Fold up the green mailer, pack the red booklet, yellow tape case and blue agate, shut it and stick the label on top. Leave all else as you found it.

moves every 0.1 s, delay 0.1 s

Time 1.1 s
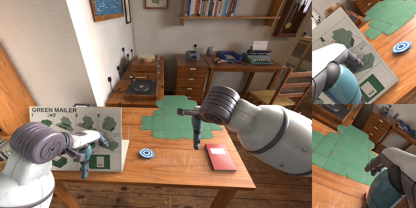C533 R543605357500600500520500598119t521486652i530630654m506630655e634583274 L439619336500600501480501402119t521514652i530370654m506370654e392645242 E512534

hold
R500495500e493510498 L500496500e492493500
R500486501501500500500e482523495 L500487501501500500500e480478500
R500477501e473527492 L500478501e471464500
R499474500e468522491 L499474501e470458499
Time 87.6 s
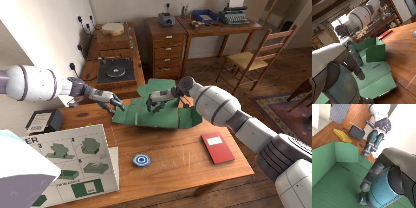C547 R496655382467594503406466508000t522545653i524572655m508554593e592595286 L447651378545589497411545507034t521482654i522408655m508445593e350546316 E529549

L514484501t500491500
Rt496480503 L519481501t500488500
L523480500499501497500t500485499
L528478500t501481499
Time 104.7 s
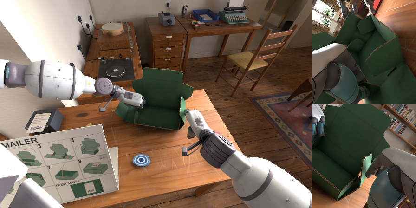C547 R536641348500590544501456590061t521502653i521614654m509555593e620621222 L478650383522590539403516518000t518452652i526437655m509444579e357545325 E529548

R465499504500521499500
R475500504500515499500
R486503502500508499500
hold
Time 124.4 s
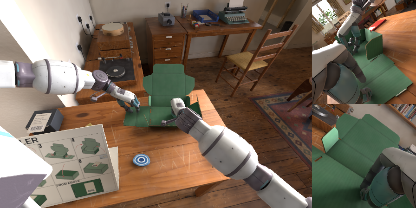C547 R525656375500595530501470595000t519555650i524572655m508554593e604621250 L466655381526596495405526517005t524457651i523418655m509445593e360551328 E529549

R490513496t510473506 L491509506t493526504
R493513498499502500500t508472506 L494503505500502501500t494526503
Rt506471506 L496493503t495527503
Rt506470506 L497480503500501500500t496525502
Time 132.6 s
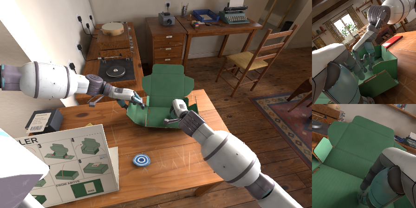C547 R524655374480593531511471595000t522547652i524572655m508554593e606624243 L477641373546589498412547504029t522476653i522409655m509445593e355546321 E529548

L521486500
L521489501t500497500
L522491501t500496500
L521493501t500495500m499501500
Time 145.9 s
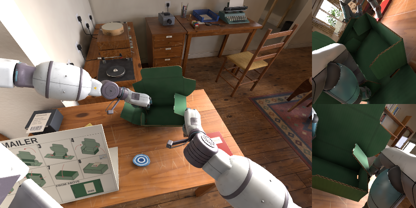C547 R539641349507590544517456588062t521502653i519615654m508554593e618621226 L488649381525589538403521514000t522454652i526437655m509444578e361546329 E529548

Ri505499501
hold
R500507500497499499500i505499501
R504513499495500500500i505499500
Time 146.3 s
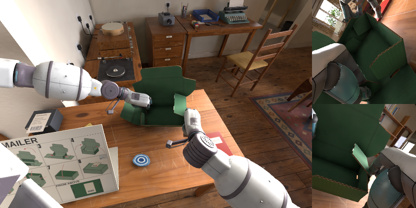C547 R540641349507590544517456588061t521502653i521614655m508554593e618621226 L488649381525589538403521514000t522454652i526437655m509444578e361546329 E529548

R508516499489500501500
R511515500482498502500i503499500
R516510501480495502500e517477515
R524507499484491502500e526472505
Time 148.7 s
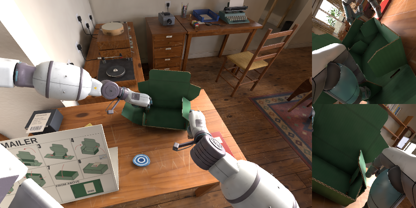C547 R542643347507590543516456589061t521502653i521614655m508554593e616625220 L488649381525589538403521515000t522454652i526437655m509444578e361546329 E529549

R484501503
R488502502
R492503501
R495503501i501499500
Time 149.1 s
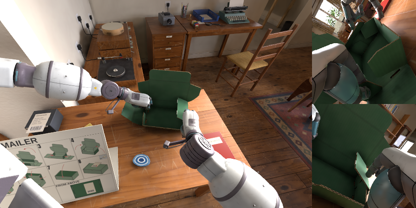C547 R537642348509590543519456588062t521502653i520615654m508554593e611628223 L488649381525589538403520515000t522454652i526438655m509444578e361546329 E529549

R497503501499500500500
hold
Ri503497500
R499502501
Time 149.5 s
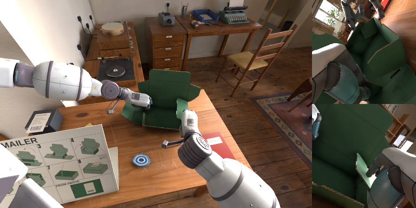C547 R537643348509590543519456588062t521502653i520615654m508554593e610628223 L488649381525589538403520515000t522454652i526438655m509444578e361546329 E529548

R499502501501499499500t500503500i502495501
R499503500503500499500t500506500i501492501e501500497 Lt511474490
R499503501504500499500t500509500i501489501
R500503502503500499500t500511500i501487501
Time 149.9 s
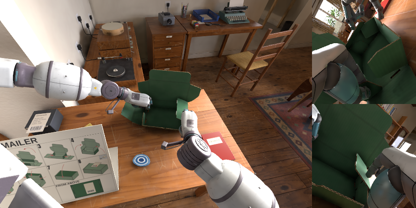C547 R537643348510588547519452586054t521508653i520611654m508554593e610629222 L488649381525589538403520515000t522454652i526438655m509444578e361546329 E529549

R500503504503499499500t500511500i501487501
R500503504503499499500t500503500i501487500
R501502505503500499500t500496500i501489500
R501501504503500499500t500503500i501498500
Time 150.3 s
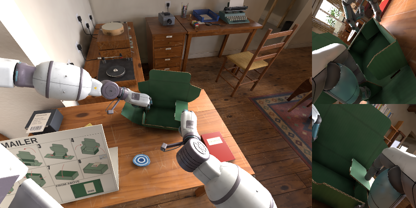C547 R537643350511585551518448583045t521513653i520602655m508554593e610630222 L488649381525589538403521515000t522454652i526438655m509444578e361546329 E529548

R501501504503500499500t500507499m500500498
R501502504503499499500t500511499i501498500m500500497
R501501505503500499500i501496500m500500497
R500500505503500499500t501506500i501494500m500500498
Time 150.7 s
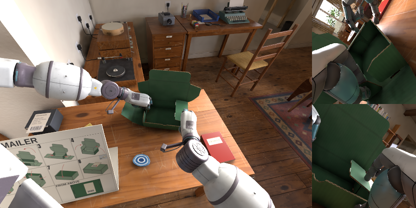C547 R537643351512583555518444581037t521519653i521600655m508554590e609630221 L488649381525589538403521515000t522454652i526437655m509444578e361546329 E529548

R499500504504500500500t501506500i501494500
R500501503504500500500t501506500m500500499
R499503502503499500500t501506500i500496500
R498503502501497499500t501506500i500495500
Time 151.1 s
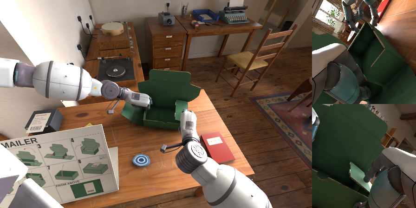C547 R537643352512580559517440578032t521523653i522596655m508554589e609631219 L488649381525589538403521515000t522454652i526437655m509444578e361546329 E529548

R497505502500495500500t502506500
R496508502500493500500t503506499i501494499
R495511502500492500500t503506499i501494499e511492498
R494512502500492500500
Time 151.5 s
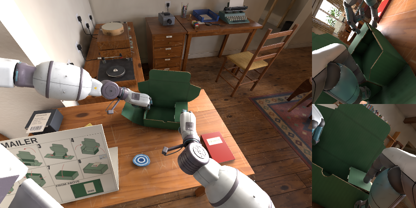C547 R535645353508580560510440579026t521527652i522593654m509554589e612629219 L488649381525589538403520515000t522454652i526437655m509444578e361546329 E529549

R495512503500492501500t502503500m500500499
R496513502499492501500t502503500i500496500 L501505499
R496512503499493500500
R496510503500494500500t501503500i500496500m500500499
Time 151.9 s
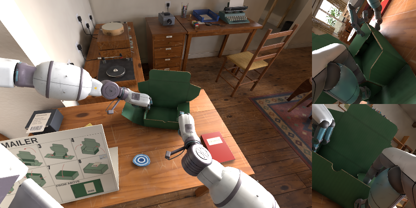C547 R533648353502580560502440580023t522529652i522591654m509554588e615627218 L488649381525589538403521515000t522454652i526437655m509444578e361546329 E529549

R497509503500495501500t500503500m500500498
Rm500500497
Rm500500497
Rt501500500i501497499
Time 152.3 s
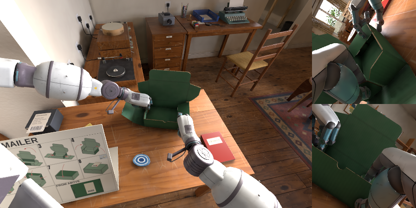C547 R532650353499580561499439580022t521530652i522592655m509554585e616626218 L488649381525589538403521514000t522454652i526437655m509444578e362546329 E529548

Ri500498500
R501503503498500500500t501499500i500499500m500500501
R502499502494498499500t500501500
R503494501488494499500t500501500i499500500m500500501
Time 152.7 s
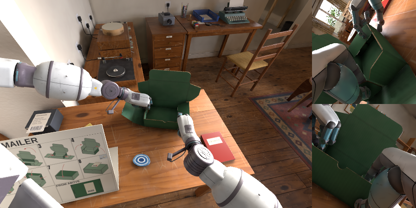C547 R532650353499581558498442581024t522529652i522592655m509554585e617625219 L488649381525589538403521514000t522454652i526437655m509444578e362546329 E529548

R506491498483488498500t499500500i500501500m500500499e537454530
R508491496480483498500i500501500m500500499
R511492497479479496500t500499500i500501500e540438532
R510493499480477495500t500496500i500502500e530446527
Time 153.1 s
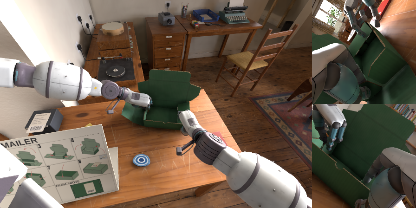C547 R534647351493593537478462590026t521529652i522595655m509554584e631605230 L488649381525589538403520514000t522454652i526437655m509444578e361546329 E529549

R510493500482475495500t500491501i500505500m500500503e522453526
R510494502484473495500t500490501i500506500m500500506e515457526
R510495505486471494500t500492500m500500506e512453531
R509495508489469494500i500503499m500500505e508450536 Lt512474490
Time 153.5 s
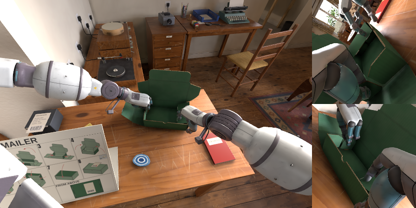C547 R538645350492599514445484582039t521519653i521602655m509554589e638588241 L488649381525589538403520514000t522454652i526438655m509444578e361546329 E529548

R508496511492468495500
R508497513494468496500
R507497515495467496500i500499500m500500501
R505498513496473497500
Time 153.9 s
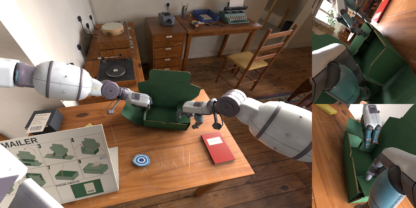C547 R541643354496600504414495551041t521517653i521604654m509554592e637575254 L488649381525589538403520514000t522454652i526437655m509444578e361546329 E529549

R502499507498485498500i499498501
R501500502
Ri500497501
hold
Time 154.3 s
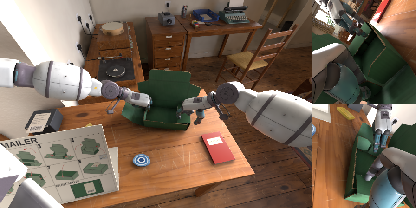C547 R542643356497600502408497540041t521517653i521603655m509554593e635574258 L488649381525589538403521515000t522454652i526437655m509444578e361546329 E529548

R500501502499499500500t500501501i500498500
R499501506499491500500t500505501i500496500
R499501510500483500500t500508500i500492499
R499502512500481500500t501510500i501490500
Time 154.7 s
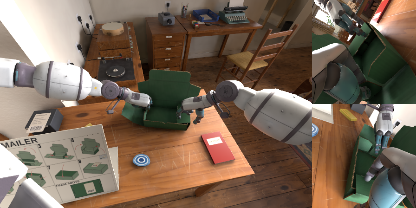C547 R542643357497600501404497529035t521521654i521599655m509554593e632575261 L488649381525589538403520515000t522454652i526437655m509444578e361546329 E529548

R498503511500484500500t500510500i501489500
R498503509500489500500t500509500i501488500e488499516
R498503507500493499500t500502500i501488500e492498512
R498502505t500498500i501493500e495498508
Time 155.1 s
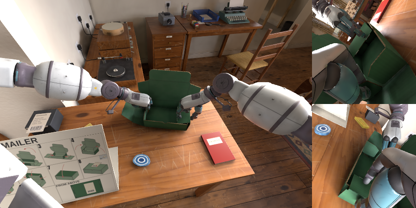C547 R541643361496600501401496512021t522530654i522589655m509554593e627576267 L488649381525589538403521514000t522454652i526437655m509444578e361546329 E529548

R497501503t500500499i501496499
R499501502t501512497i502489497m500500499
R500503501t501523494i503479494m500500496
R500505501t501524494i503478494
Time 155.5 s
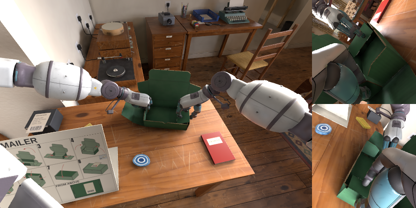C547 R540643361497600501401497511009t522536652i524578653m509554591e626576268 L488649381525589538403521514000t522454652i526437655m509444578e361546329 E529548

R500506501499500501500m500500496
R501508501500500503500t502520494i503484495m500500496
R502514501500500505500m500500496
R503520500501500508500t501516496i502487496m500500496
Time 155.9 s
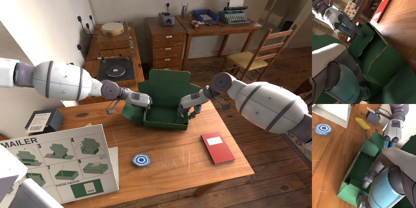C547 R541644362493600501401493512006t523539651i524576653m509554586e626578267 L488649381525589538403520514000t522454652i526437655m509444578e362546329 E529549

R503527500501500509500t500512497i501490497m500500496
R502532500500500506500t500509498i500492498m500500496
R501535500t500507499i500495500m500500497e494515497
R501534500t500508499i501493500m500501497
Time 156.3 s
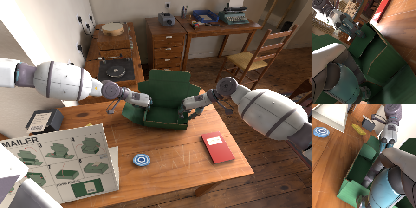C547 R541648362483598503402483511010t522537652i523580653m509554581e626585264 L489649382525589538403521514000t522454652i526437655m509444578e362546330 E529548

Rt501512497i502488498
Rt501514497i502484497m500501499
hold
Rt501516496i503482496
R501519499499500496500t502523493i504475493
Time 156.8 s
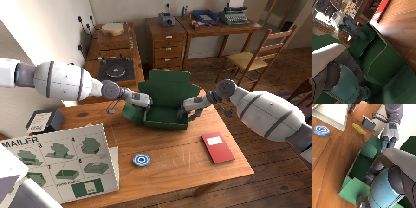C547 R541649362482598503402482511013t522536652i523583654m509555579e626585264 L489649381525589538403521515000t522453652i526437655m509444578e362546330 E529548

R501512499498500493500t502524492i504474492
R500507499497500487500i504474492
R498503500497500481500
R497502499497500477500
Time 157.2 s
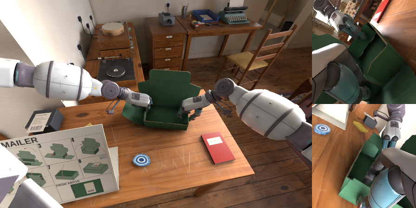C547 R540648361491600501401491512013t521535652i523582653m509555579e625579267 L488649381525589538403521515000t522453652i526437655m509444578e361546329 E529549

R497504499497500476500e489465529
R498506499497500478500
R500507499498500482500
R502508499498500488500t503527491i504475493
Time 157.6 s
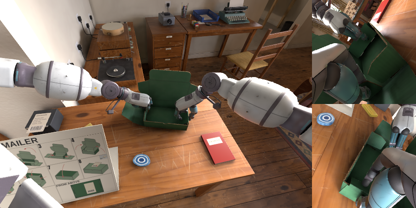C547 R539647362517599498402517512014t521533653i523582653m509555579e622569276 L489649381525589538403521515000t522453652i526437655m509444578e362546329 E529548

R504508499499500494500t502523493i503479494
R506508499500499502500t502518495i503483496m500500501
R507508499501499510500t501514497i502488498m500500502
R508508499501499517500t501511497i502490498m500500504
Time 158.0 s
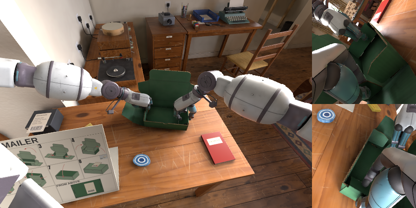C547 R540647362515599499402515512014t522534653i523582654m509555579e623572274 L489649381525589538403521515000t522453652i526437655m509444578e362546329 E529549

R508508498501500521500
R508508498502500522500i502488497m500499503e508533472
R507508499503500522500i502487497e504533474
R506507499502500518500i502485497e501527480
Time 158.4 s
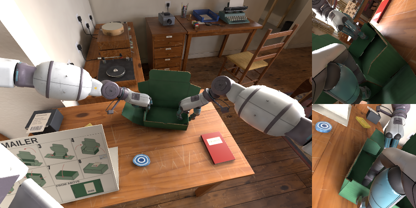C547 R541648361487599502402486512011t522537652i523583654m509555583e626584263 L488649381525589538403521515000t522453652i526437655m509444578e361546329 E529549

Rt501508498i502484496
R501505500t501509498i502483495
Ri503481495
Rt501510498i503481495m500501499
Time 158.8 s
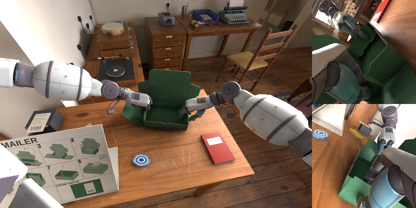C547 R541648361475597503404474511010t522538651i523583654m509554584e626587260 L488649381525589538403521515000t522454652i526437655m509444578e361546329 E529549

Rt501508498i502485496
R499503499500502499500t500503500i500495499m500499500
R498500498499504497500t500499500i500501500m500499501
R498498497499505494500
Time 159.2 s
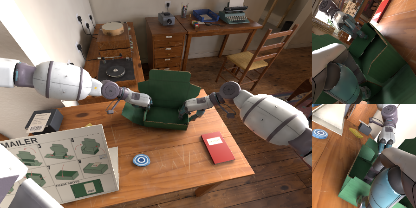C547 R541648361477597504404476514012t521537652i523584655m509554584e627587260 L488649381525589538403521515000t522454652i526437655m509444578e361546329 E529549

R499497497498505493500t501500500i500501500
R499496497498506493500t501500500
R498495496498507493500t501497500i500501500
R498495495499508493500t500492500i499505499m500500503
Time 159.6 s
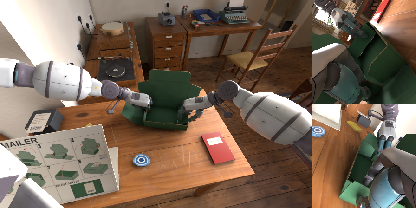C547 R541646359487599503404486522015t522535652i522587655m509554584e630581260 L488649381525589538403521515000t522453652i526437655m509444578e361546329 E529549

R499495494499510494500t500487501i499510499m500500506
R500498493499513496500t500485501i499513499m500500506
R499498493499517497500t500488501i499513499m500500505e512486491
R498500490499523498500i500509500e514489485
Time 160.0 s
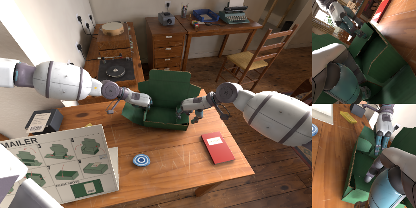C547 R541645356494600503408493539038t521519653i521602654m509554591e634576258 L488649381525589538403521515000t522454652i526437655m509444578e361546329 E529548

R497499488500528500500e512508475
R495502485502532503500i500501500m500501501e506537462
R494504485504533505500t500499500i500498500e501548458
R494505488507533506500i500496500e496549458
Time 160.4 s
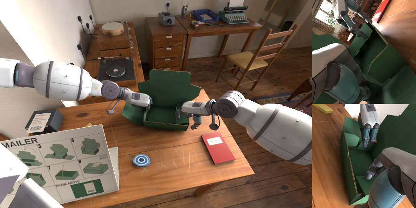C547 R539645351493599507432490573044t521516653i521607654m509554593e637585245 L488649381525589538403521515000t522454652i526437655m509444578e361546329 E529549

R493506491510532506500i501495501
R492508494513530506500i501494501
R491509496515527506500
R492508497515525505500i500494500
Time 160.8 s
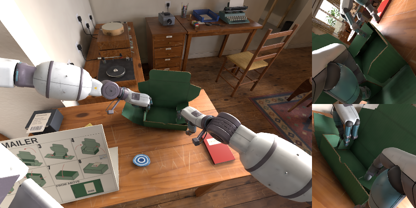C547 R535647349490596526467472590042t521516653i522603655m509555593e630607229 L488649381525589538403521515000t522453652i526437655m509444578e361546329 E529548

R495506498511517503500
Ri499496500
R501503502i499496500
R501504502500501499500
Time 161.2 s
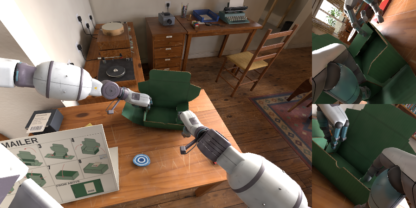C547 R534647349492593537482462591040t521516653i522599655m509555593e623618222 L489649381525589538403521515000t522453652i526437655m509444578e362546329 E529548

R501503501
Ri500499500
hold
Ri500498499
R499504502504505501500t500504500i500495500
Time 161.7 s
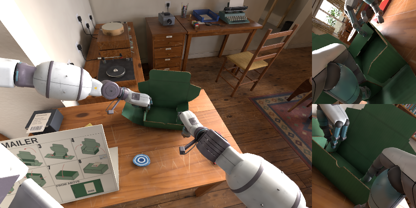C547 R534648349493593537482462591040t521516653i522599655m509555593e623619222 L488649381525589538403521515000t522453652i526437655m509444578e362546329 E529548

R496507504511512502500t500505500
R494509504514514502500t500505500i500496500e462541473
R494508506514512501500t500504500i500496500e463535476
R497506508512507500500t500504500e472524482
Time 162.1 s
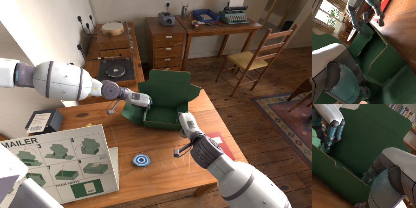C547 R533649351496587550495450586033t521521653i522594655m509555592e611631214 L488649381525589538403521515000t522453652i526437655m509444578e362546329 E529548

R497507507510503500500t501500500i500499500e479517485
R499507505506501500500t500503499i500495499m500499499
Rm500499498
R500506502t500506499i500494499m500499497
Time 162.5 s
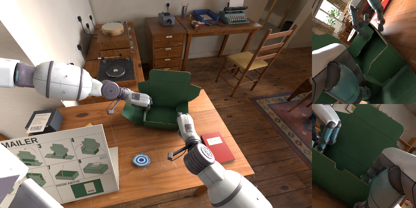C547 R532650353499580559498441580031t521522653i522591654m509555591e606635210 L488649381525589538403521515000t522453652i526437655m509444578e362546329 E529548

R500506502501500500500m500499497
R500505501
Rt500507500i500497500
hold
